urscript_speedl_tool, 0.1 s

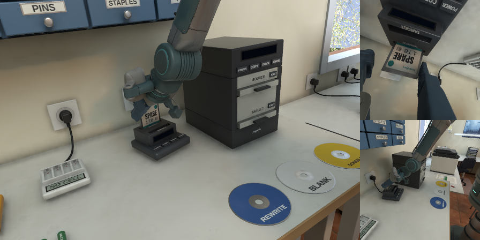R -143 253 649, -52 65 56, -73 0 -68, 90. Camera 359, -4 40 92, 100 9 0

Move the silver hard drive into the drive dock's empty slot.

speedl(in_tool([0.003, -0.002, 0.015, 0.00, 0.00, 0.00]), a=5)
rq_move(0)
